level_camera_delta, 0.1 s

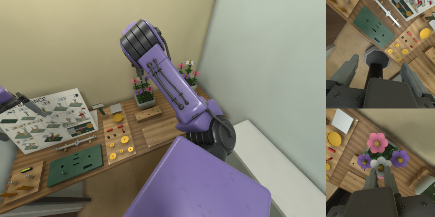R -142 457 629, -8 100 3, 38 0 92, 18. L -443 325 190, 0 100 0, 57 0 82, 94. Base. Head -55 52. Camera 730, 0 79 61, 100 0 0

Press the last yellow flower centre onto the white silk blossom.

R518458479500510500540 L500500499 B500500500 E501500
